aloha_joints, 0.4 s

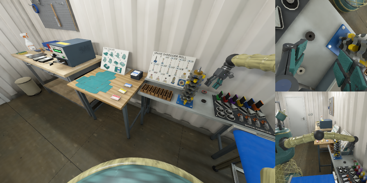R joints 119 42 27 54 -29 -86 -12, 852 -567 135, -18 31 -93, 0 95 32, 69. Torso joints 557. Base. Camera 135 8 615, 76 8 -65, 11 -99 0
[2.081, 0.730, 0.470, 0.948, -0.507, -1.496, -0.208, 0.62, 0.557, 0.000, 0.000, 0.000]

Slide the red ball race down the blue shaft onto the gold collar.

[1.872, 0.629, 0.509, 0.709, -0.614, -1.377, -0.644, 0.62, 0.557, 0.000, 0.000, 0.000]
